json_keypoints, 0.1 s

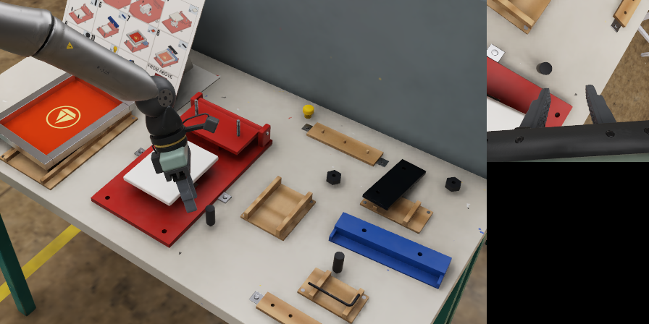R 546 -122 101, 11 -43 -90, -30 -88 38, 47. Base. Camera 293 -995 1121, 27 65 -71, 92 -38 0
{"arm": {"points": [532.1, -70.8, 208.9, 555.9, -92.7, 88.6, 535.9, -151.0, 113.7]}, "base": [0.0, 0.0, 0.000]}

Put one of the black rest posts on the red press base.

{"arm": {"points": [527.1, -91.3, 213.5, 557.4, -92.1, 92.7, 558.3, -155.9, 111.7]}, "base": [0.1, -0.1, 0.000]}
